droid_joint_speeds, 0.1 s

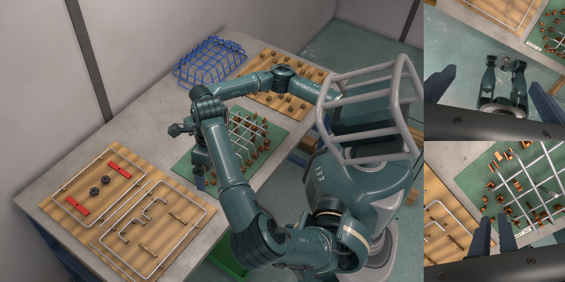R joints 85 23 -78 76 -97 96 -91, 545 -97 171, 3 4 -100, -59 -81 -5, 13. L joints 152 35 -120 96 -42 97 -129, 381 170 429, 0 0 -100, 0 -100 0, 110. Torso joints 382. Base. Camera 101 736 1290, 28 -58 -77, -91 -40 -3

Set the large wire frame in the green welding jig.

[0.00, -0.01, 0.00, -0.03, 0.00, 0.00, -0.02, 0.88, -0.01, 0.00, 0.00, -0.02, -0.01, 0.00, -0.01, 0.00, 0.000, 0.056, 0.144, -0.26]
